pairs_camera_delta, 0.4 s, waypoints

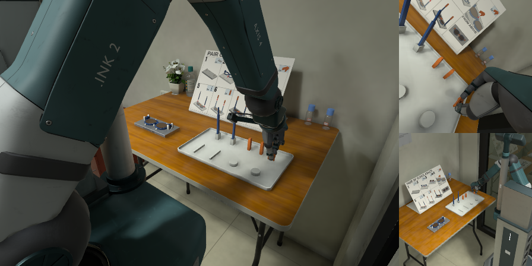R 216 60 663, 11 88 45, 61 -42 67, 4, tips 15 32 124, 16 60 125, 7 44 65. Base. Camera 433, -2 -88 -48

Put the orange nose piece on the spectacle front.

position x=-5 y=+3 z=-7 rotation rx=-0.4 ry=+0.0 rz=+0.2 grip=-4 thumb thumb_x=+1 thumb_y=+6 thumb_z=-1 index index_x=+1 index_y=-5 index_z=-2 middle middle_x=+0 middle_y=+0 middle_z=+1 | base forward=+0 left=+0 turn_left=+0.0
